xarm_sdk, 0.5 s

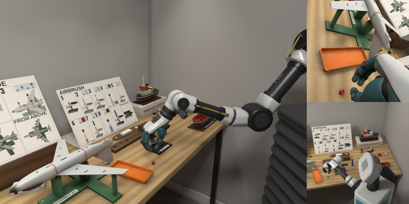R 598 -181 79, 1 0 -100, 97 25 0, 10, tips 16 38 122, 23 63 124, 6 63 124, -10 41 63, -21 40 57. Base. Camera 641 625 538, -5 -95 -31, -100 5 0
arm.set_servo_cartesian([598.2, -180.8, 78.9, 179.7, 0.2, 104.2])
arm.set_gripper_position(87)
arm.move_thumb(15.7, 37.7, 121.8)
arm.move_index(22.7, 62.6, 124.0)
arm.move_middle(6.4, 62.5, 123.8)
arm.move_ring(-10.1, 40.8, 63.0)
arm.move_little(-21.3, 39.7, 57.1)
base.move(0.0, 0.0, 0.0)

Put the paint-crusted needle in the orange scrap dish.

arm.set_servo_cartesian([590.5, -217.6, 186.2, 179.9, 0.2, 109.7])
arm.set_gripper_position(180)
arm.move_thumb(15.4, 28.7, 124.4)
arm.move_index(23.9, 64.8, 125.3)
arm.move_middle(6.5, 64.6, 125.6)
arm.move_ring(-10.1, 40.5, 65.6)
arm.move_little(-20.9, 39.1, 58.8)
